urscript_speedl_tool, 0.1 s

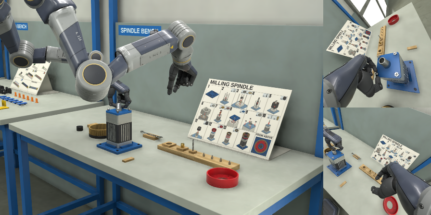R 41 229 1283, -29 94 17, 49 -1 87, 12, tips 15 28 125, 15 66 125, 6 44 74, -10 40 66, -21 39 60. L -177 373 1609, 0 100 0, -97 0 25, 6, tips 17 -32 106, 18 -62 108, 6 -43 69, -9 -39 61, -22 -40 55. Base. Camera 1382, 0 22 98, 100 -1 0

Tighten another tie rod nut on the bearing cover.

speedl(in_tool([0.000, 0.000, 0.000, 0.00, 0.00, 0.00]), a=5) # right
rq_move(226) # right
set_thumb([0.000, 0.000, 0.000]) # right
set_index([0.000, 0.000, 0.000]) # right
set_middle([0.000, 0.000, 0.000]) # right
set_ring([0.000, 0.000, 0.000]) # right
set_little([0.000, 0.000, 0.000]) # right
speedl(in_tool([-0.006, 0.003, -0.002, 0.00, 0.01, -1.62]), a=5) # left
rq_move(245) # left
set_thumb([-0.001, -0.030, 0.000]) # left
set_index([0.003, 0.032, 0.000]) # left
set_middle([0.000, 0.000, 0.014]) # left
set_ring([-0.009, -0.006, 0.019]) # left
set_little([0.007, 0.012, 0.040]) # left
set_base([0.000, 0.000, 0.00])
